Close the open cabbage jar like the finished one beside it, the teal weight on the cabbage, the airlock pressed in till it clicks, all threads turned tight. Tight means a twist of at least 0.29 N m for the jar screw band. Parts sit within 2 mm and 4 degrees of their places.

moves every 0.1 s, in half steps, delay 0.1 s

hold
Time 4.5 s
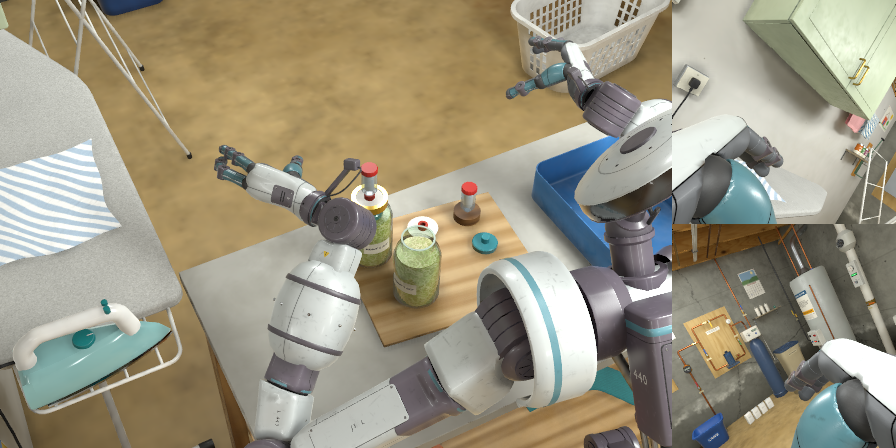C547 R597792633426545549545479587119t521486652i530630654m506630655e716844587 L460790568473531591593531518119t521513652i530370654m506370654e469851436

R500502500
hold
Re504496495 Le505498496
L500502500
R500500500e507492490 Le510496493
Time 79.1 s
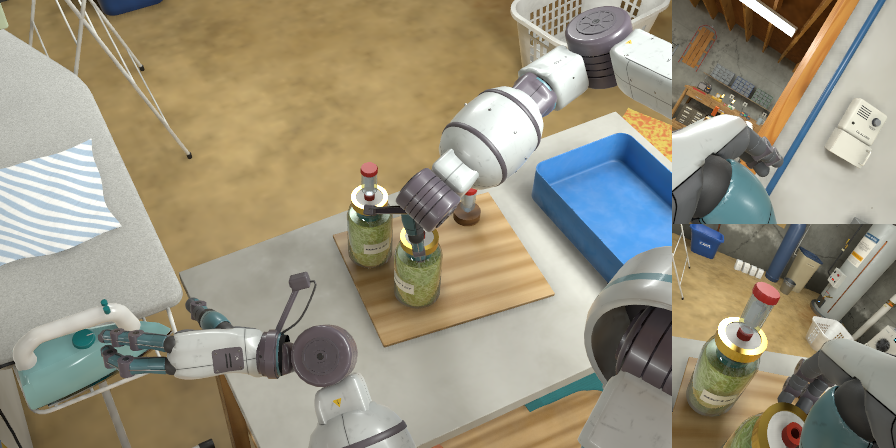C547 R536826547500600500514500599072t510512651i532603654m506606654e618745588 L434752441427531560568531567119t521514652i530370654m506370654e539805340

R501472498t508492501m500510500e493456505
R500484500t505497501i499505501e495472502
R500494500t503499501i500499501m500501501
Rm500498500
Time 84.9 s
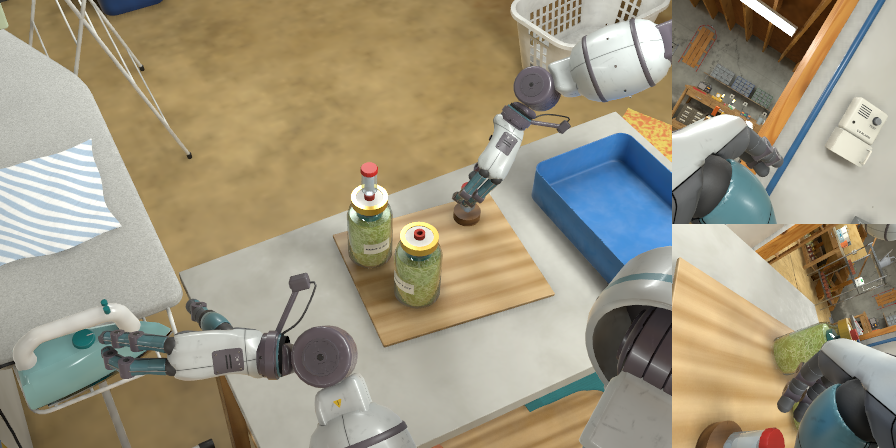C547 R568843598454587519462500407056t521520653i530596655m505597654e694738596 L434753441427531560568531566119t521514652i530370654m506370654e539804340

R506542510
R503530504
R500514500
hold
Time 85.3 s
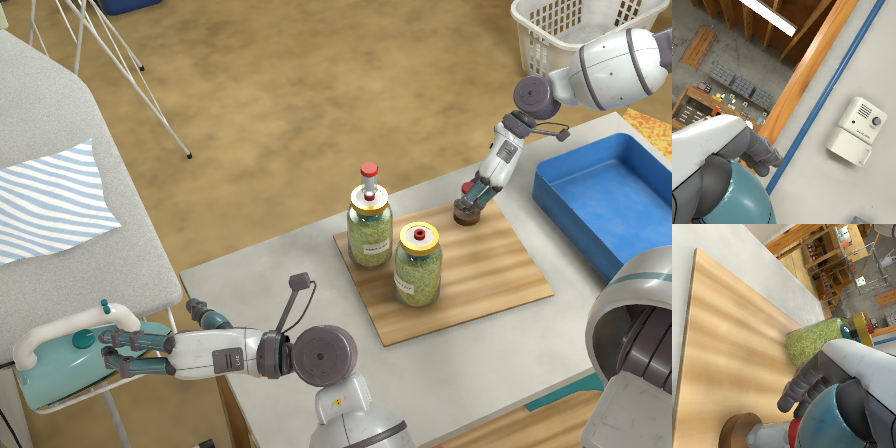C547 R570851600454587518462500407056t521520653i530596655m505597654e693743595 L434753441427531560568531566119t521514652i530370654m506370654e539804340

hold
R500500500
hold
Rt500504500i500497500m500497500
Rt500505500i500495500m500495500
Rt500505500i500495500
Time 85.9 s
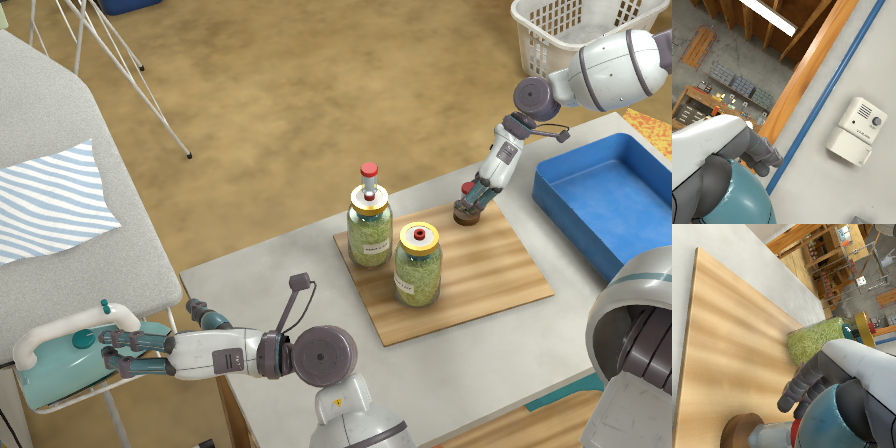C547 R570851600454587519462500407055t521520653i530596655m505596654e693743595 L434753441427531560568531566119t521514652i530370654m506370654e539804340

Rt500505500i500495500m500495500
Rt500504500i500495500m500495500
Rt500504500i500495500
Rt500504500i500495500m500495500
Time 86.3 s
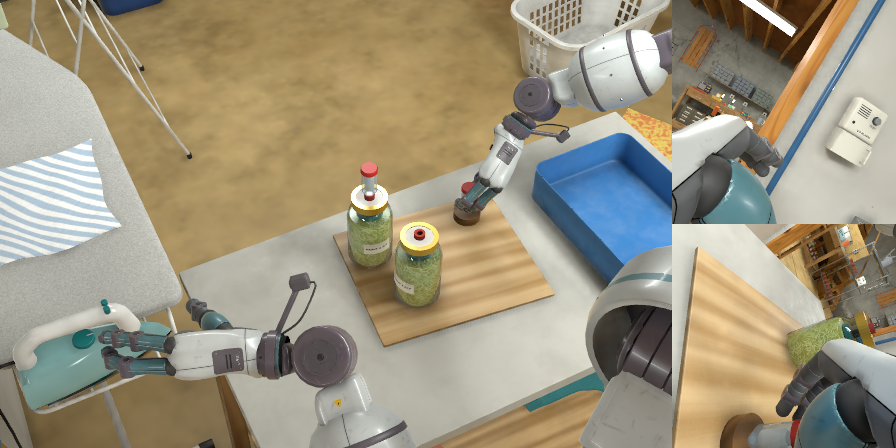C547 R570851600454587519462500407043t521526653i530589655m506590654e693743595 L434753441427531560568531566119t521514652i530370654m506370654e539804340

Rt500504500i500495500m500495500
Rt500505500i500495500
Rt500505500i500495500m500495500
Rt500505500i500495500m500495500
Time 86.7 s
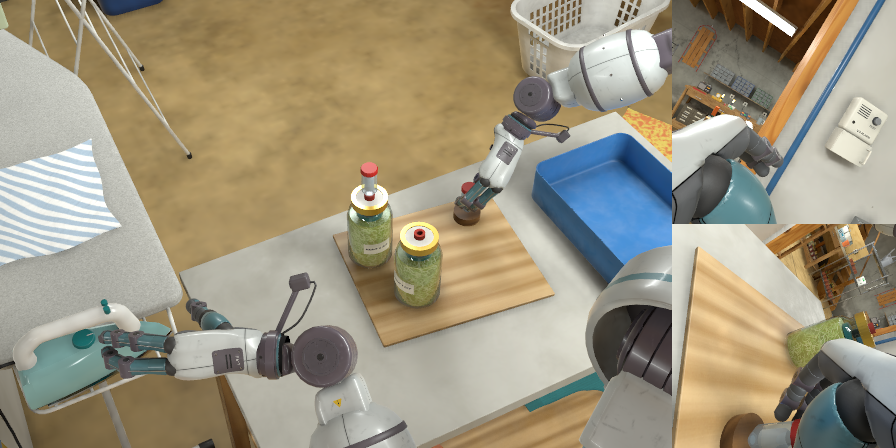C547 R570851600454587519462500407032t522531654i530583655m506584654e693743595 L434753441427531560568531566119t521514652i530370654m506370654e539804340

Rt500501500i500498500
Ri500500499m500495500
Rt500505499i500497499m501500500
Rt501511497i500494498m500499499
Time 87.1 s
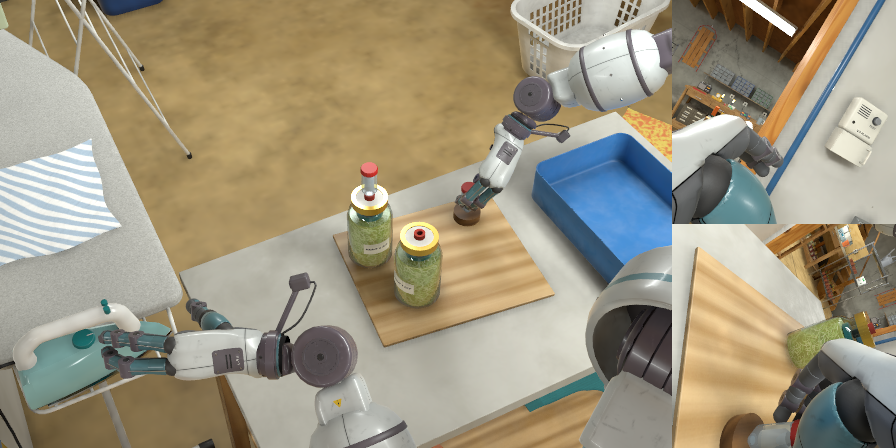C547 R570851600454587519462500407027t521533654i530581655m506580654e693743595 L434753441427531560568531566119t521514652i530370654m506370654e539804340

Rt501513497i500492499m500499499
Rm500497499
hold
Ri499492498
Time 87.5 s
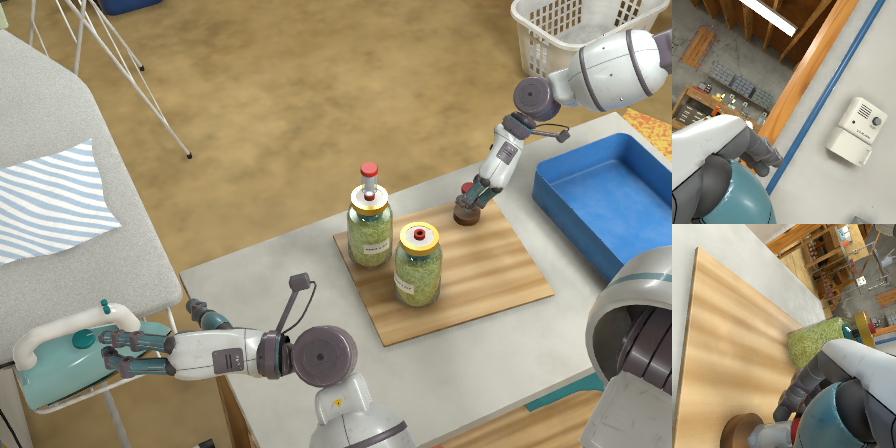C547 R570851600454587519462500407025t522535653i530580655m506580654e693743595 L434753441427531560568531566119t521514652i530370654m506370654e539804340

hold
hold
R500490500t501512497m500496498
R500476500i500491497e505482503
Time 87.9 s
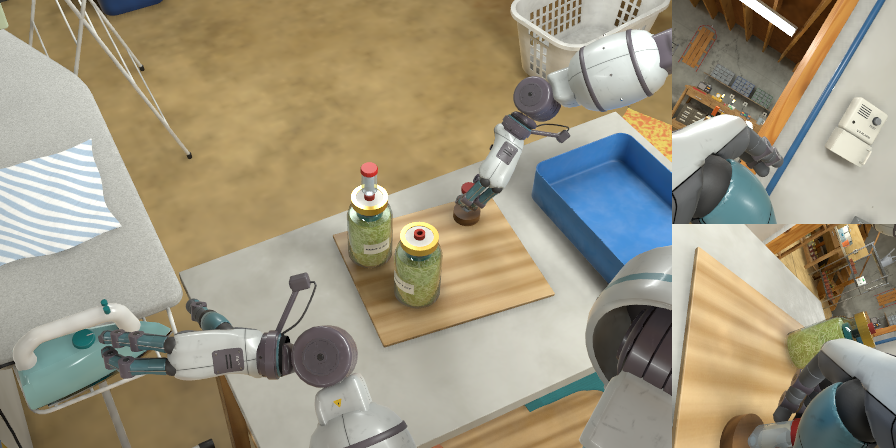C547 R570851600454587519462500407025t522535653i530580655m506580655e693743595 L434753441427531560568531566119t521514652i530370654m506370654e539804340

R500462500e510474503
R500454500
R500436500t501513497
R498414499
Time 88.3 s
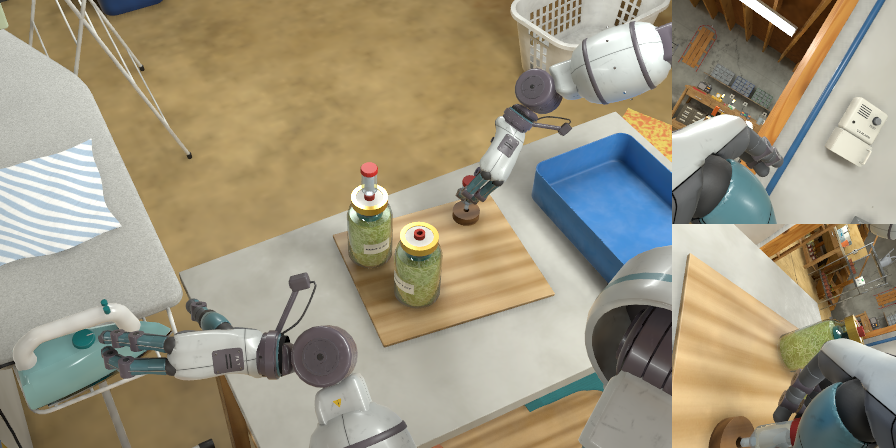C547 R570846600454587519462500407024t522535653i530579654m506580654e695739596 L434753441427531560568531566119t521514652i530370654m506370654e539805340

R497398494e528454499
R492392486t501514497i499490498e523454499
R485394473e519458499
R479396463e512466500
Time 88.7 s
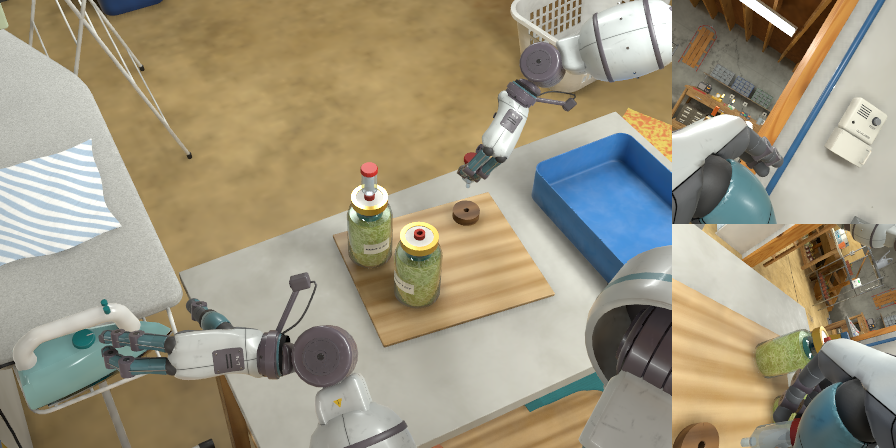C547 R569826598453586519462500407024t521535653i530579655m506580654e700731595 L434753441427531560568531566119t521514652i530370654m506370654e539805340

R470410447i500490497e501468503
R462424436
R452444421
R446464411
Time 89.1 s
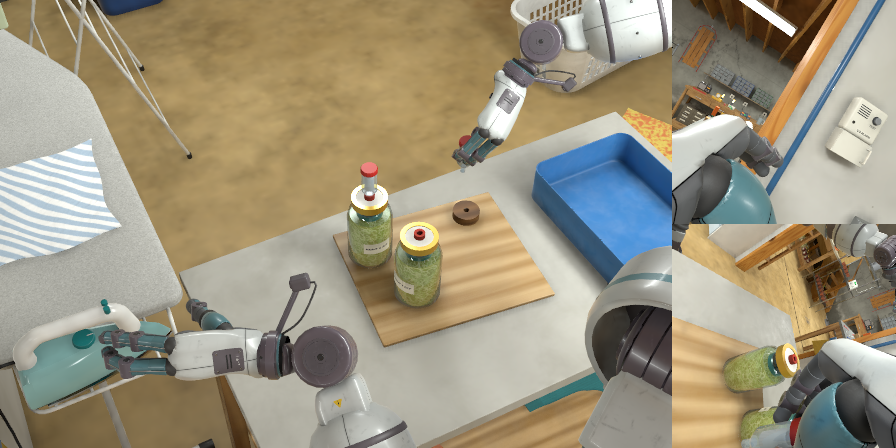C547 R565809590454587519462500407024t521535653i530579655m505580654e700725596 L434753441427531560568531566119t521514652i530370654m506370654e539805340

R444484403500500500500e447488514
R444494403e438486514
R442500402e430486514
R444502403e424490513
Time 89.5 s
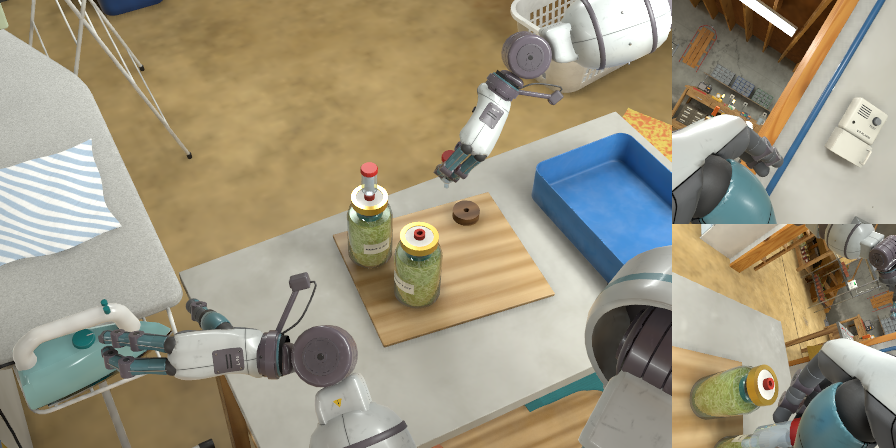C547 R553803570454587519462501407024t521535653i530579655m506580654e690722598 L434753441427531560568531567119t521514652i530370654m506370654e539805340

R448506405e421490511
R451504416e425490507
R466508438e443494505
R480512462
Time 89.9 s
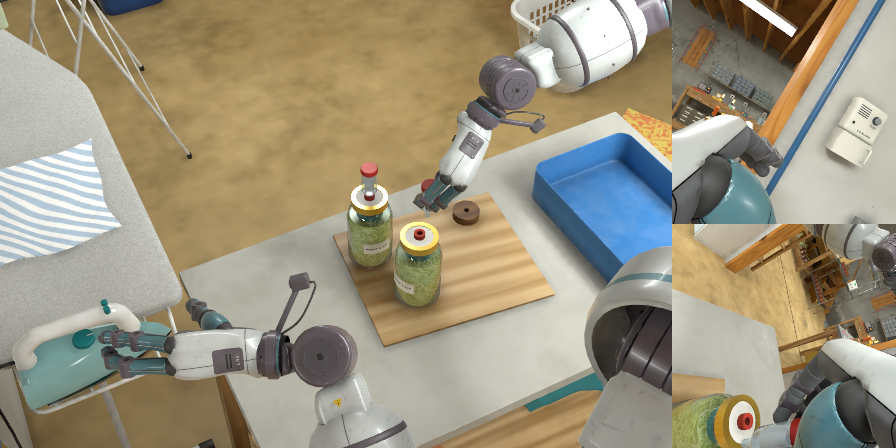C547 R542803552454587519462500407024t521535653i530579655m506580654e675720600 L434753441427531560568531567119t521514652i530370654m506370654e539805340

hold
R497500496
hold
hold
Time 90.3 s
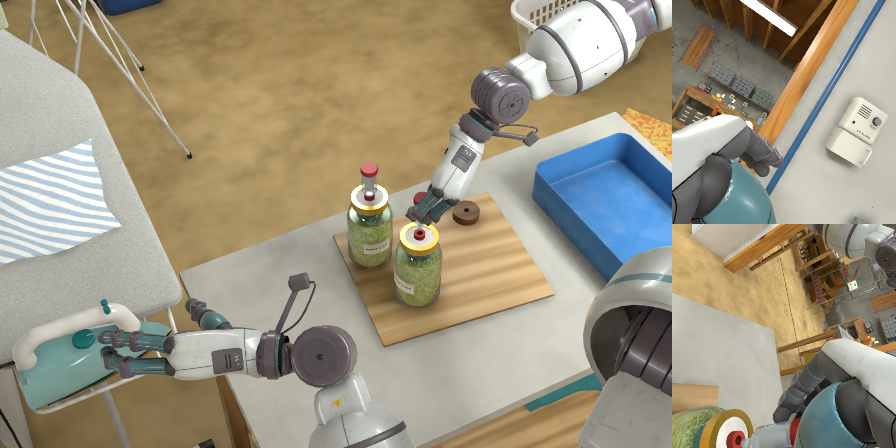C547 R539805547454587519462500407024t521535653i530579655m506580654e670720601 L434753441427531560568531567119t521514652i530370654m506370654e539805340

hold
R499504497
R497510496
R497514496
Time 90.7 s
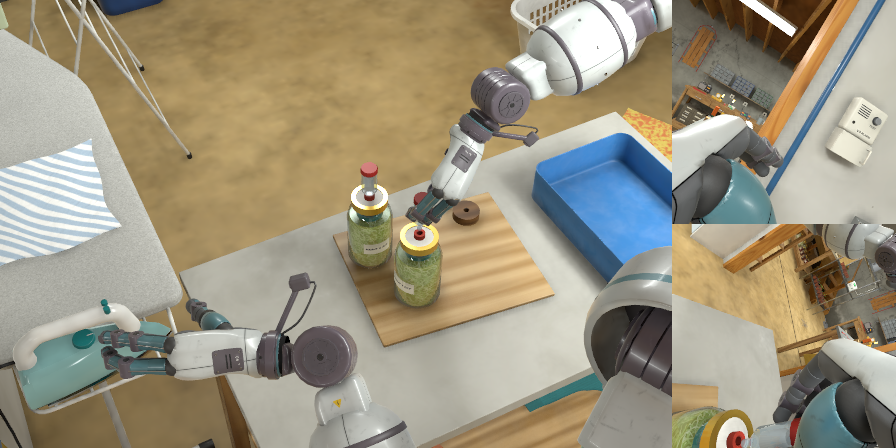C547 R539805547454587519462500407024t521535653i530579655m506580654e670720601 L434753441427531560568531566119t521514652i530370654m506370654e539805340

R498514499
R500516500t503514496
R502516501
R500516500
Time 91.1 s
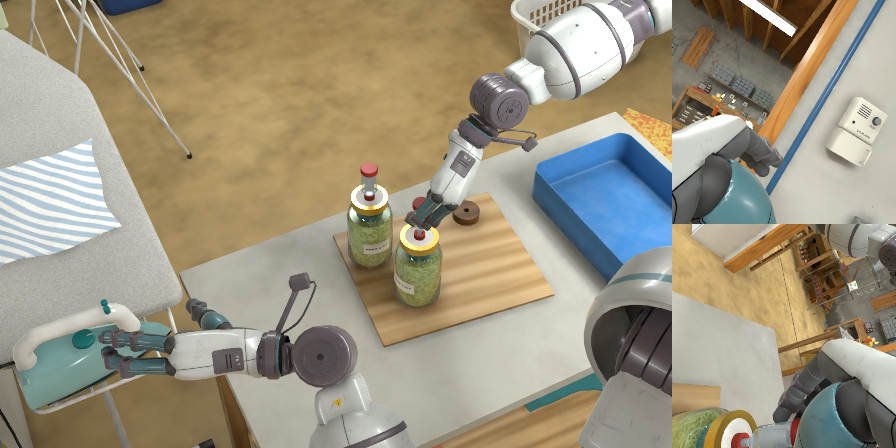C547 R539808546454587519462500407024t521535653i530579655m506580654e669721601 L434753441427531560568531566119t521514652i530370654m506370654e539805340

R500512500
R500508500
hold
hold
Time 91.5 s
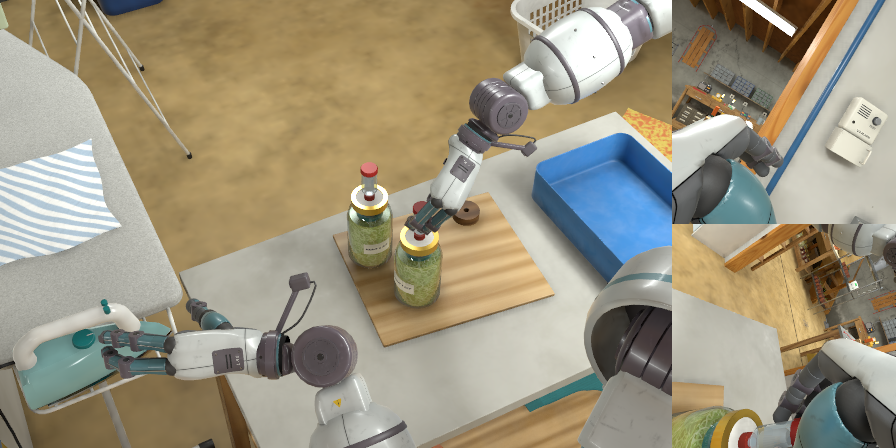C547 R539810546454587519462500407024t522535653i530579655m506580654e668723601 L434753441427531560568531566119t521514652i530370654m506370654e539805340

Rt501511498i500492498m500498500
Rt500504499i500497499m500499500
Rt500499500i500501500m500501500
hold
Rt501500500i500501500m500501500
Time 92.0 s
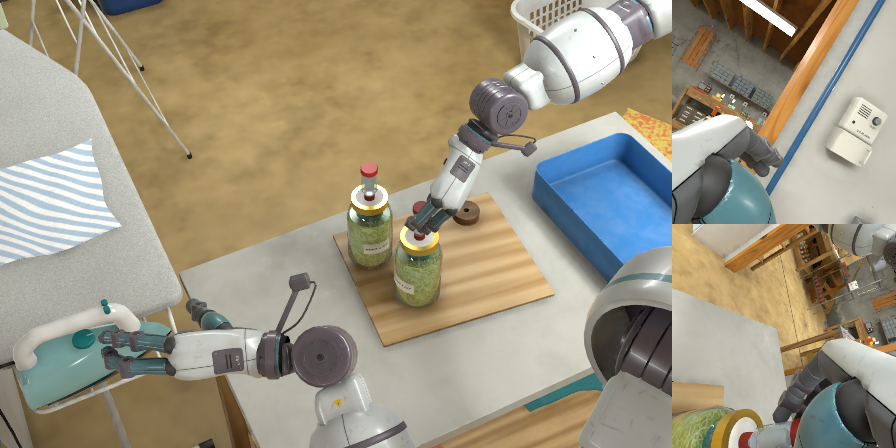C547 R539810546454587519462500407026t521533653i530580655m505580654e668723601 L434753441427531560568531566119t521514652i530370654m506370654e539805340

Rt501499500i500501500m500501500
Rt500497500i500503500m500503500
Rt500493500i500508500m500507500
Rt500491500i500511500m500510500
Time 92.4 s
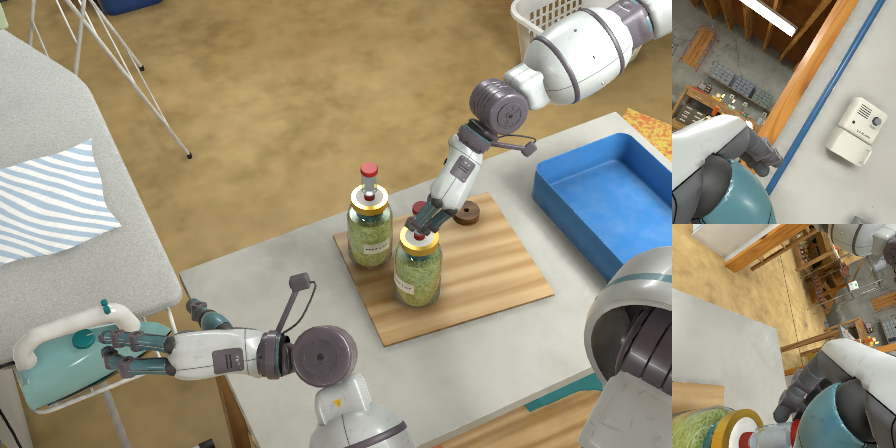C547 R539811546454587519462500407030t522532653i530582655m505582654e668723601 L434753441427531560568531566119t521514652i530370654m506370654e539805340

Rt500494500
hold
hold
hold
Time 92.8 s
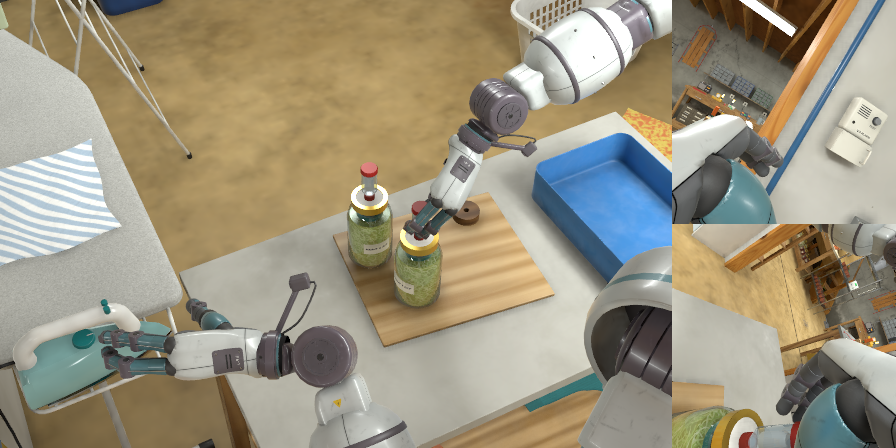C547 R539811546454587519462500407048t521524653i530592655m505592654e668723601 L434753441427531560568531566119t521514652i530370654m506370654e539805340

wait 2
R499494502497500494500
R496486503493500484500
R494470503489500471500e462474499
R490460501484500459500
R488452500481500451500
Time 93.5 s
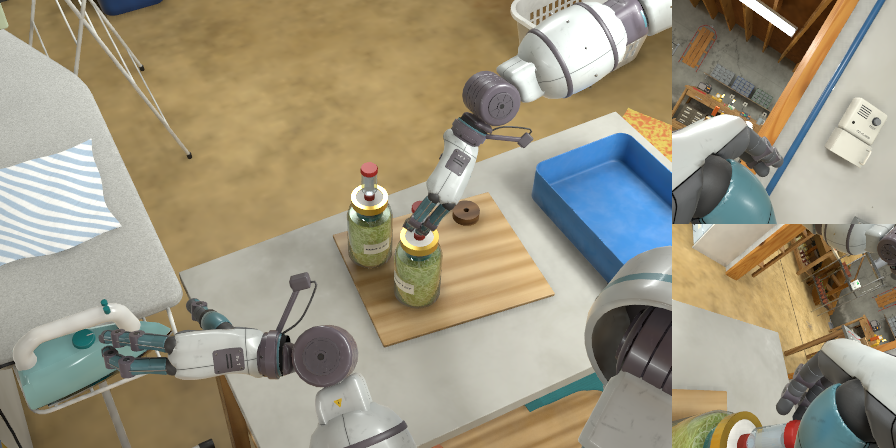C547 R539808546463592515462500407048t521524653i530592655m505592654e665721601 L434753441427531560568531566119t521514652i530370654m506370654e539805340

R488456500480500450500
R484462491484500459500e425478491
R480474482489502471500
R478490470494502483500
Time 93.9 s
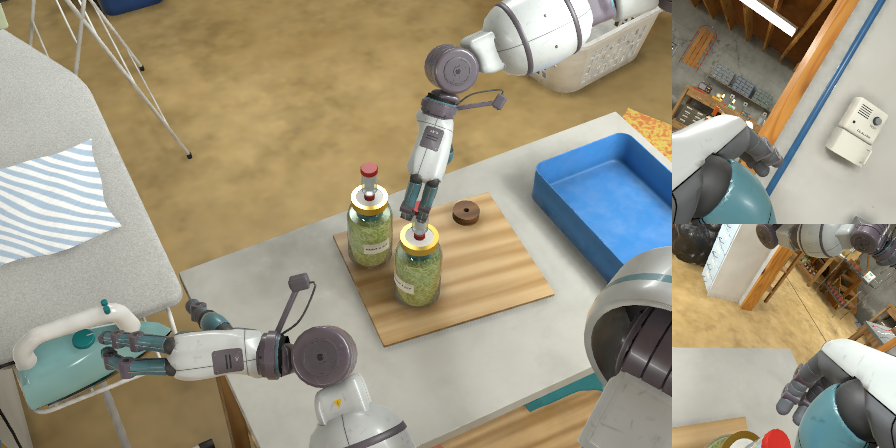C547 R538800546492600503463499407048t521524653i530592655m505592654e651716600 L434753441427532560568531567119t521514652i530370654m506370654e539805340

R478504465
R485512473
R492516489
R498520499
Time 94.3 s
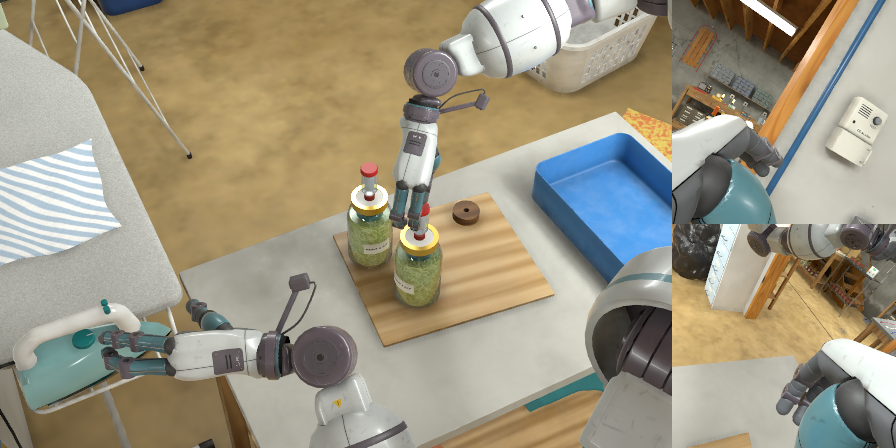C547 R534799540500600500462500408048t521524653i530593655m505592654e642716598 L434753441427531560568531567119t521514652i530370654m506370654e539805340

R500520500e494504499
R500522500
R500528500
R501532503
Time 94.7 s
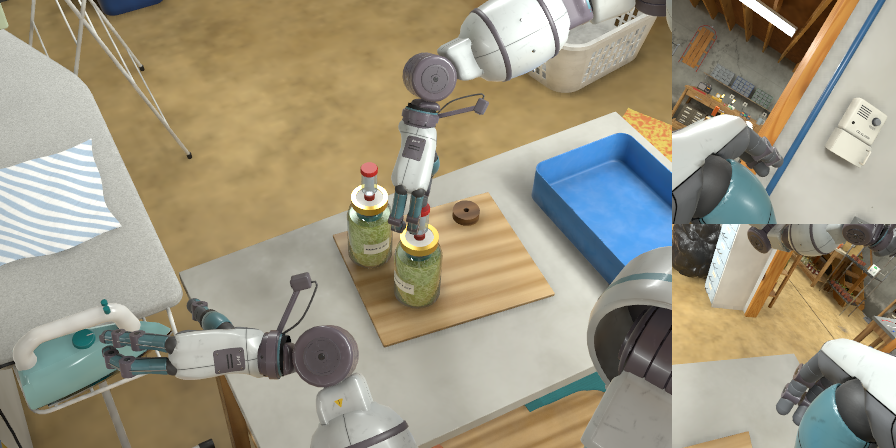C547 R534801539500600501462501408048t522524653i530593655m505592654e641715598 L434753441427531560568531566119t521514652i530370654m506370654e539804340

R501536503497498501500t499501500
R501536503
Rt499501501
hold
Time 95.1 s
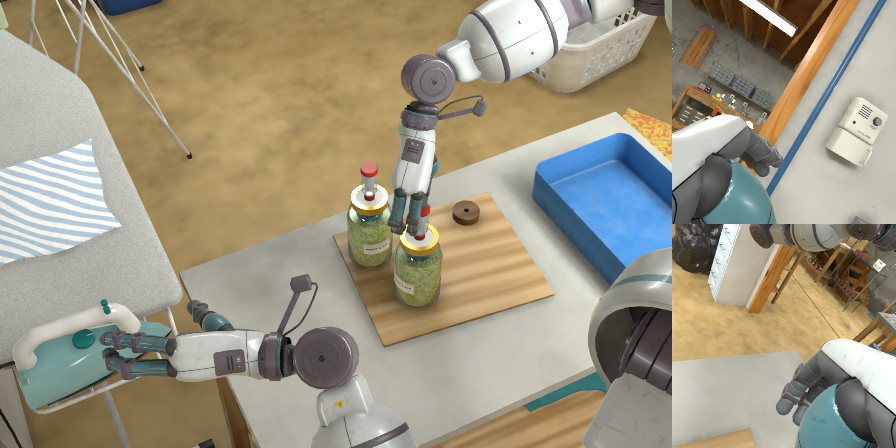C547 R534801539501600503462504408049t522523652i530593655m505592654e640715597 L434753441427531560568531566119t521514652i530370654m506370654e539805340

hold
hold
R502520505
R502508505t498502501
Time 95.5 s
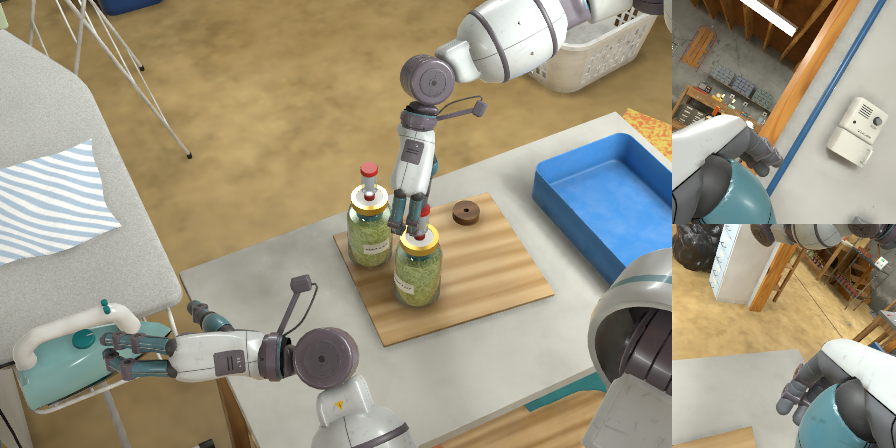C547 R534801539502600504462505408049t522523653i530593655m505592654e639714597 L434753441427531560568531566119t521514652i530370654m506370654e539805340

R502490508
R507478513e527498506
R516476529e536496506
R523488540t501499500e540500506
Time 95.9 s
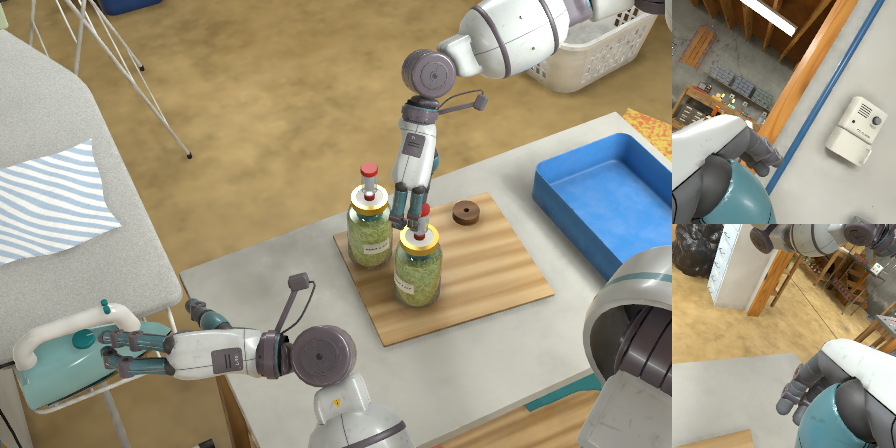C547 R534800540501600501462502407047t520525654i530593655m505592654e642715598 L434753442427532560568531566119t521514652i530370654m506370654e539805340

R522516535e528514504
R511534522t501499499e511518501
R502542508e499520502
R497534501e496516500
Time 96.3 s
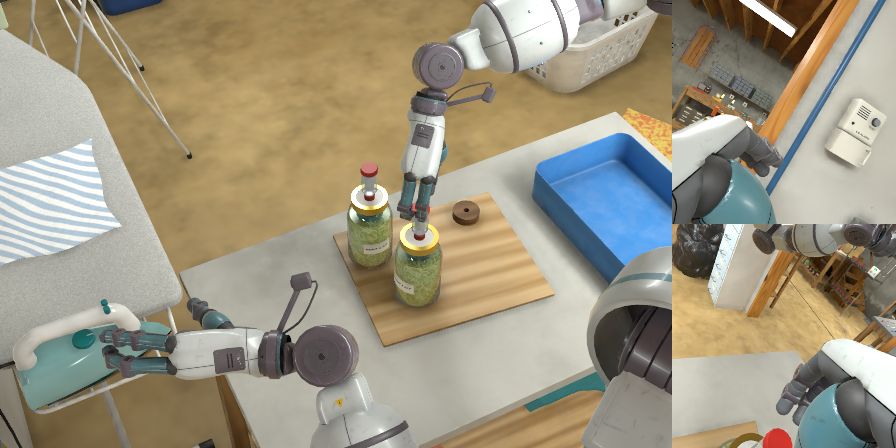C547 R538801547500600500462500407048t521524653i530593655m505592654e647716599 L434752441427531560568531566119t521514652i530370654m506370654e539804340

R499524497e496510500
hold
hold
hold
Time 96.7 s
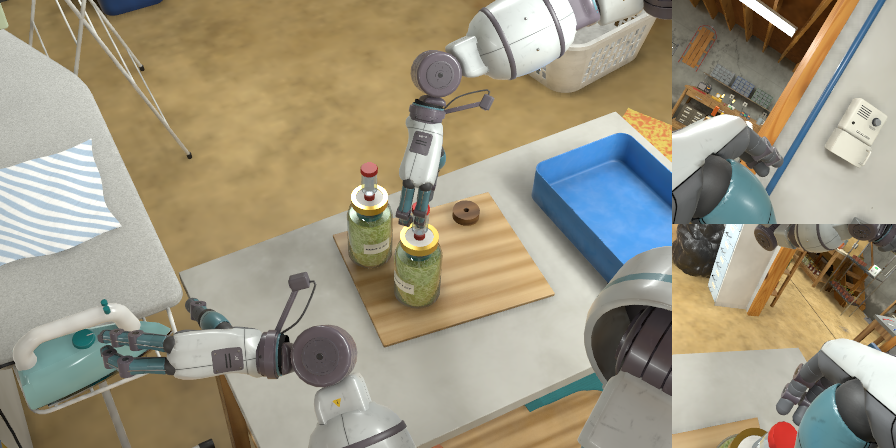C547 R538805547500600500462500407048t521524653i530593655m505592654e647718599 L434753441427531560568531566119t521514652i530370654m506370654e539804340

hold
R499502502
hold
R500502500
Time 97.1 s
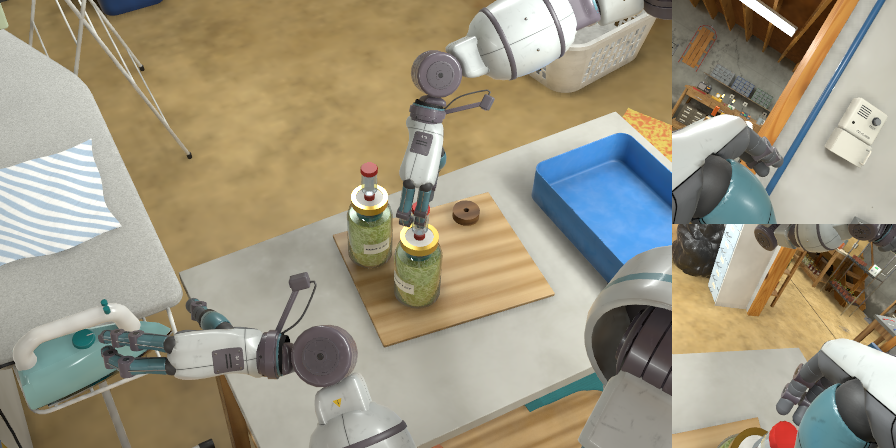C547 R538805547500600500462500407048t521524653i530593655m505592654e647718599 L434753441427531560568531566119t521514652i530370654m506370654e539805340

hold
R500504500
hold
hold
hold
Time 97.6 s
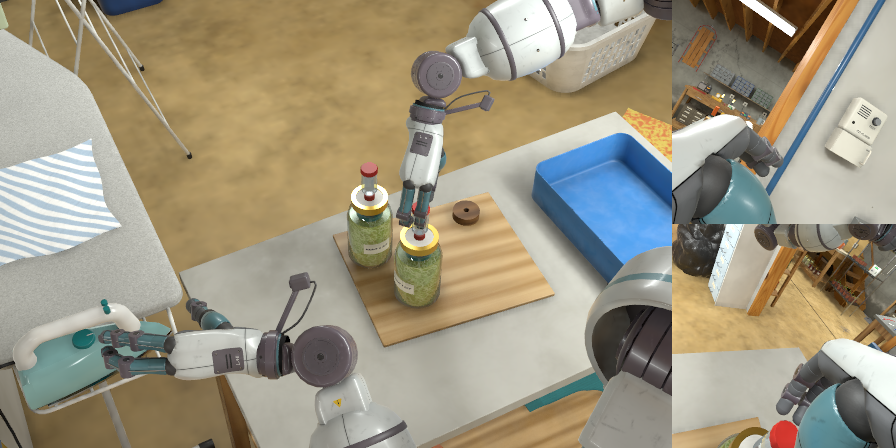C547 R538805547500600500462500407048t521524653i530593655m505592654e647718599 L434753441427531560568531566119t521514652i530370654m506370654e539805340

R500500500t500503500i500496500m500497500
Rt500505500i500494500m500495500
hold
Rt500504500i500494500m500495500
Rt500503500i500494500m500495500
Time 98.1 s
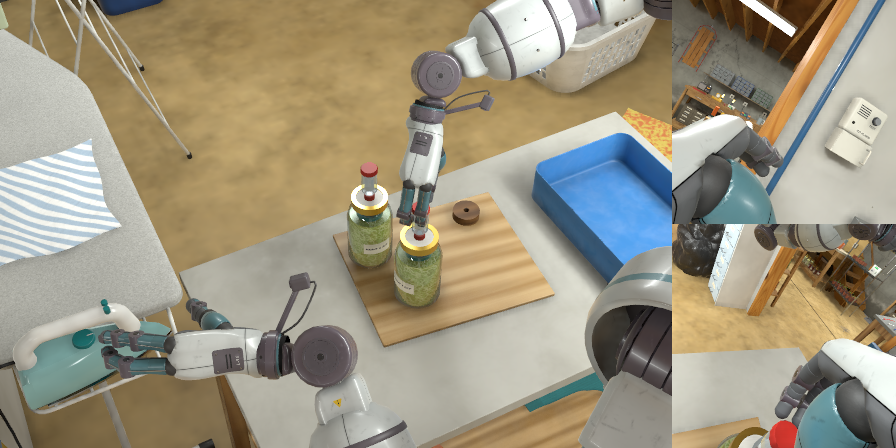C547 R538805547500600500462500407038t521528653i530587655m505587654e647718599 L434753441427531560568531566119t521514652i530370654m506370654e539805340

Rt500503500i500494500m500495500
Rt500503500i500494499m500495500
Rt500503500i500494499m500495500
Rt500504500i500499500m500495500
Rt500501500i500499500m501500500
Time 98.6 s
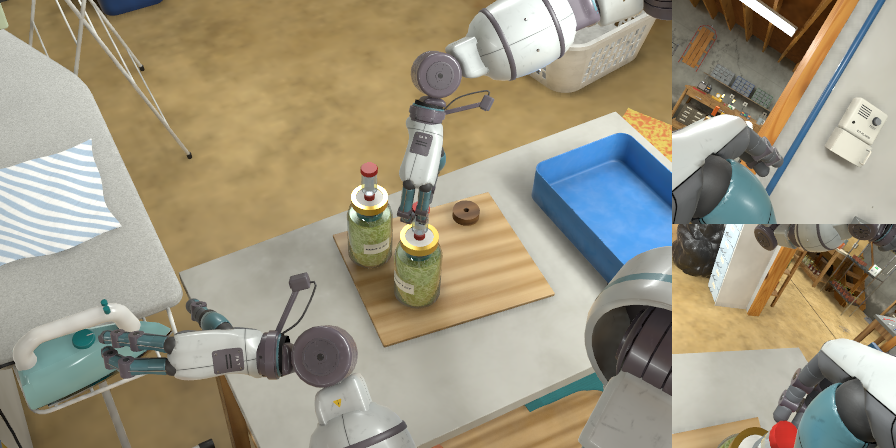C547 R538805547500600500462500407029t521531653i530580655m505580655e647718599 L434753441427531560568531566119t521514652i530370654m506370654e539805340

Rt500503499i499498499
hold
R500500500m500499499
R500498500
R500496500
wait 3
Rt500501500i500498500m500499500
Rt499500500i500499500m500499500
Rt500499500i500501500m500501500
Rt500499500
Rt500499500i500502500m500502500
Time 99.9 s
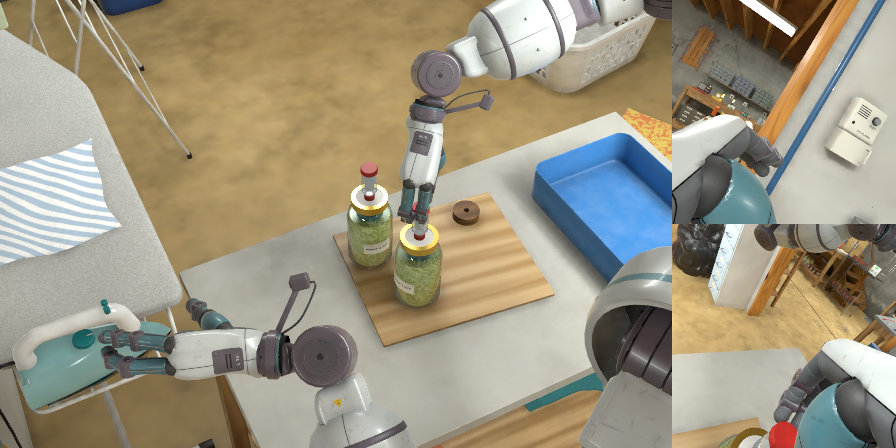C547 R538805547500600500462500407031t521531653i530582655m506582655e647718599 L434753441427531560568531566119t521514652i530370654m506370654e539805340

Rt500498500m500502500
Rt500495500i500505500m500506500
Rt500492500i500510500m500510500
Rt500492500i500510500m500510500
Rt500495500
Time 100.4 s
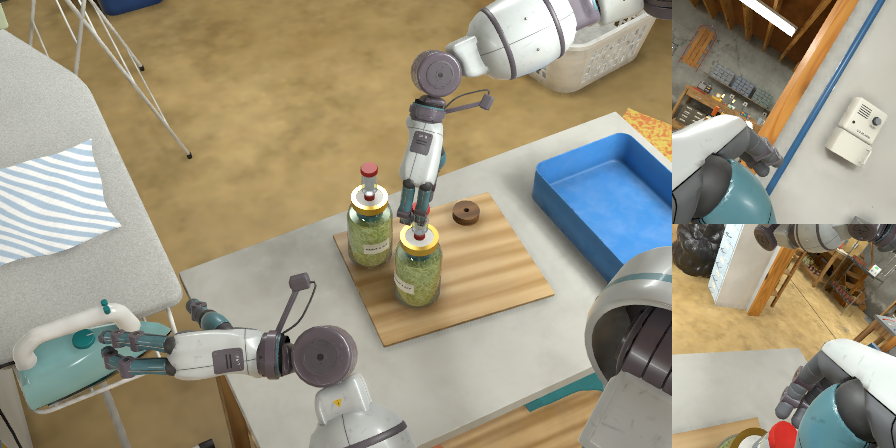C547 R538805547500600500462500407041t521526653i530587655m506588655e647718599 L434753441427531560568531566119t521514652i530370654m506370654e539805340

hold
hold
R500492500
R500478500
R505456503499500502500
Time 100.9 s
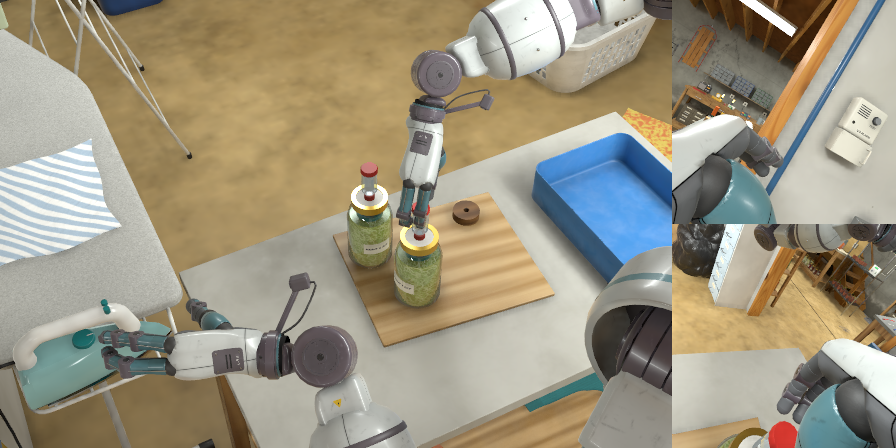C547 R538805547500600500462500407052t521521653i530594655m506594655e647718599 L434753441427531560568531566119t521514652i530370654m506370654e539805340

R512436507500500504500e530472503
R533424518499500513500e567472507
R559424535500500525500e619484508
R579436544498500533500e655506506
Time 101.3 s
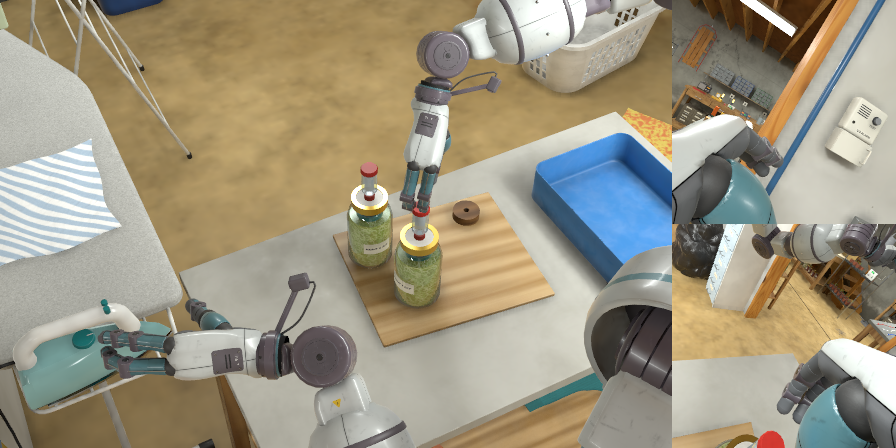C547 R540793549496600500462499407052t521521653i530594655m506594655e653713600 L434753441427531560568531566119t521514652i530370654m506370654e539805340

R581440547497500535500e655512497
R568454538496500528500e627514490
R546470525497500519500e588510489
R520484513499500511500
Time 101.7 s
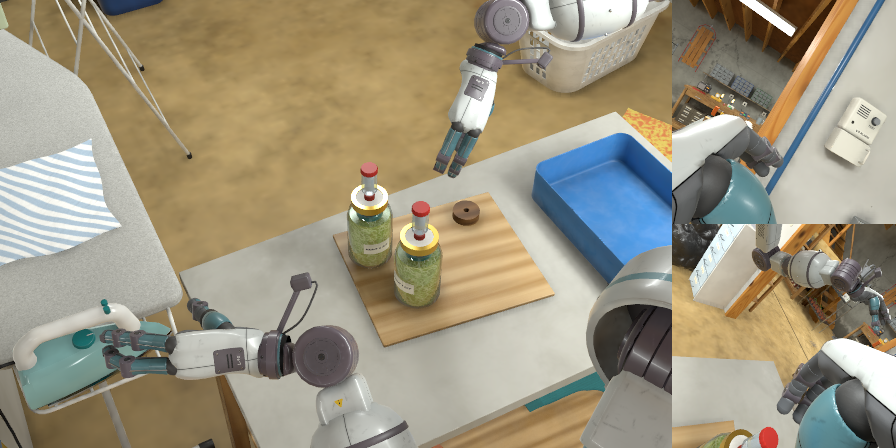C547 R554781557474597499463489408052t521521653i530594655m506594655e682715600 L435753442427531561568531566119t521514652i530370654m506370654e539805340

hold
R499500502
hold
hold
